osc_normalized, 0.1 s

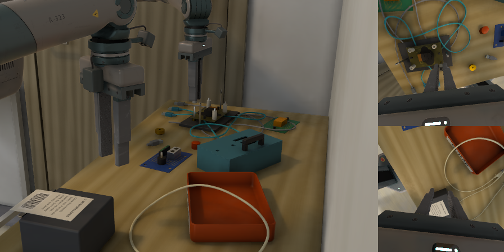R 561 -186 142, -1 0 -100, 89 -46 -1, 42. L 507 393 90, 0 0 -100, -12 -99 0, 13. Base. Camera 944 -843 466, -32 88 -34, 94 35 2

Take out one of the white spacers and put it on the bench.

[0.000, 0.000, 0.000, 0.000, 0.000, 0.000, 0.35, -0.016, -0.040, 0.000, 0.000, 0.000, 0.000, 0.86, 0.000, 0.000, 0.000]
